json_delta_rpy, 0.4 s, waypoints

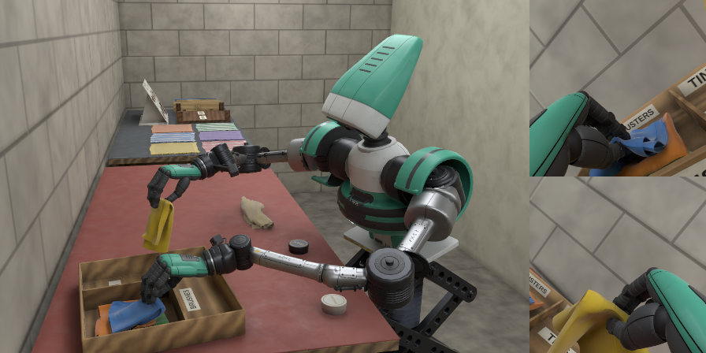R 632 -183 205, 61 7 -79, 78 8 62, 0, tips 16 39 123, 20 55 125, 4 54 125, -13 49 122, -27 51 109. L 729 21 75, 66 -11 -74, -73 13 -67, 0, tips 12 -39 125, 23 -51 126, 4 -53 128, -13 -49 122, -28 -50 109. Base. Camera 1017 1040 641, -47 -84 -28, -87 49 0

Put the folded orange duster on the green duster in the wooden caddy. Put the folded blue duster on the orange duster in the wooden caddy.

{"right": {"position": {"x": -0.1, "y": 0.0, "z": 0.0}, "thumb": {"thumb_x": 1.8, "thumb_y": 20.7, "thumb_z": -8.9}, "index": {"index_x": -0.4, "index_y": -11.2, "index_z": -4.3}, "middle": {"middle_x": 0.7, "middle_y": -7.3, "middle_z": -3.3}, "ring": {"ring_x": 0.2, "ring_y": 0.0, "ring_z": -0.4}, "little": {"little_x": 0.1, "little_y": 0.0, "little_z": 0.0}}, "left": {"position": {"x": 5.9, "y": -1.5, "z": 1.7}, "rotation": {"roll": 1.0, "pitch": 6.5, "yaw": 0.1}, "grip": 0.09, "thumb": {"thumb_x": 3.8, "thumb_y": 6.4, "thumb_z": -0.4}, "index": {"index_x": -2.6, "index_y": -10.4, "index_z": -0.6}, "middle": {"middle_x": -0.2, "middle_y": -7.4, "middle_z": -2.9}, "ring": {"ring_x": 0.0, "ring_y": -11.0, "ring_z": -0.1}, "little": {"little_x": 0.2, "little_y": -10.9, "little_z": 0.0}}, "base": {"forward": -0.1, "left": 0.0, "turn_left": 0.0}}
